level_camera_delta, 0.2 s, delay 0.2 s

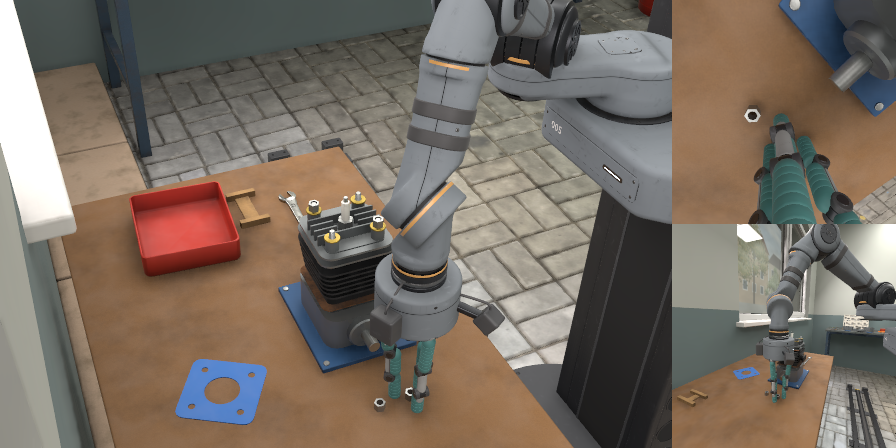R 94 838 746, 1 100 1, -34 0 94, 26. Base. Camera 852, 0 61 80, 100 0 0

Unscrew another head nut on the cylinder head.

R499473501500505500500
